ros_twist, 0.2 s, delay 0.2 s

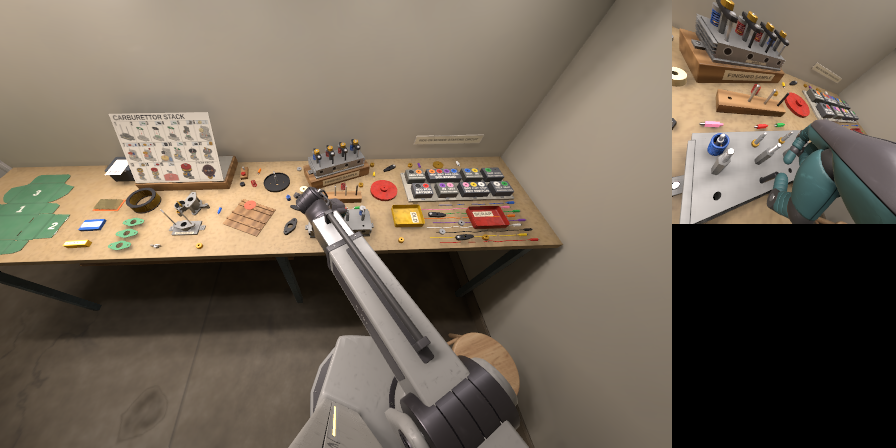R 518 392 960, -3 1 -100, 91 -41 -3, 0, tips 18 32 104, 18 62 104, 7 33 71, -7 28 66, -17 31 57. Base. Camera 21 197 1678, 54 19 -82, 34 -94 0

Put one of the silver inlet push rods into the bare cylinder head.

twist: {linear: {x: 0.000, y: 0.000, z: 0.000}, angular: {x: 0.00, y: 0.00, z: 0.00}}
gripper: {position: 0.003}
thumb: {thumb_x: 0.000, thumb_y: 0.000, thumb_z: 0.000}
index: {index_x: 0.000, index_y: 0.000, index_z: 0.000}
middle: {middle_x: 0.000, middle_y: -0.006, middle_z: 0.005}
ring: {ring_x: 0.001, ring_y: -0.003, ring_z: 0.010}
little: {little_x: 0.001, little_y: -0.001, little_z: 0.009}
cmd_vel: {linear: {x: 0.000, y: 0.000}, angular: {z: 0.00}}
